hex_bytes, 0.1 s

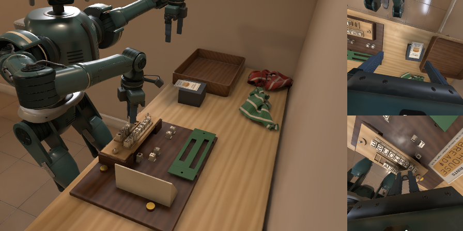R -109 551 803, -5 100 1, 42 3 -91, 17. L 23 380 1168, 0 100 0, 38 0 92, 110. Base. Camera 715, 3 55 83, 100 -6 0

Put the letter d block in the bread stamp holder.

8887308397ED7E35F4FFF800800800800800800000800800800
